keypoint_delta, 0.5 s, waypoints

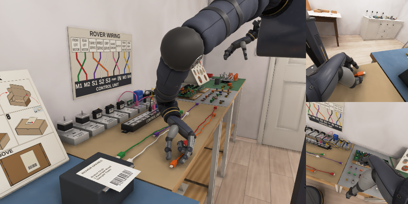R 491 46 1248, -19 94 -28, -84 0 55, 96, tips 15 -12 123, 21 106 124, 4 106 125, -13 107 122, -28 104 102. L 74 313 547, -31 74 -60, -89 0 46, 15, tips 15 -26 124, 15 -68 126, 6 -44 74, -10 -40 66, -22 -39 60. Base. Camera 335, 0 25 97, 100 -2 0

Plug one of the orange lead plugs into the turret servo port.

R500500499500499499501500501 L502513503497492493497492494t500500500i500501500m500500499r500500499l500500500 B500500500
